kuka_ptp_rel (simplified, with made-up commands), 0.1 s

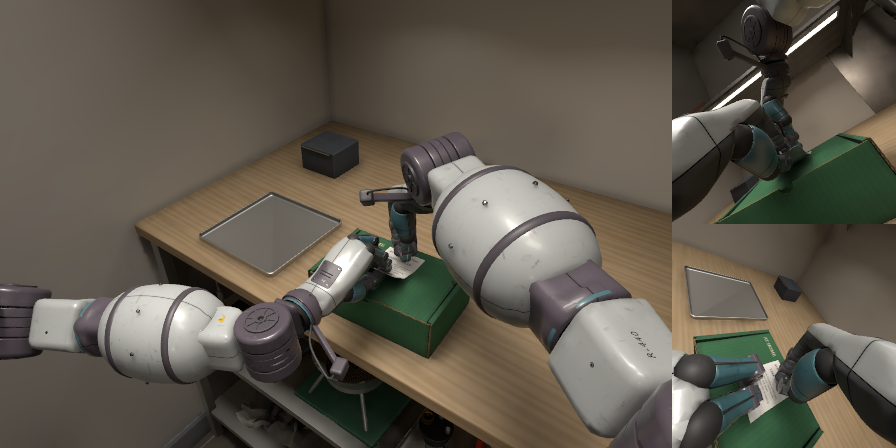R joints 90 30 -77 87 64 -58 17, 815 7 113, 0 -1 -100, 76 65 0, 0, tips 21 49 153, 30 64 155, 6 63 154. L joints 55 32 -67 113 -43 -68 83, 745 16 111, 82 1 -57, -57 0 -82, 0, tips 22 -48 152, 29 -64 154, 6 -64 154. Torso joints 514. Base. Camera 188 -345 660, 64 52 -56, 60 -80 -5

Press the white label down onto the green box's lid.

R: PTP_REL {A1 -0.28, A2 -0.19, A3 -0.06, A4 -0.21, A5 -0.30, A6 0.22, A7 0.04}
R: GRIP(0.3)
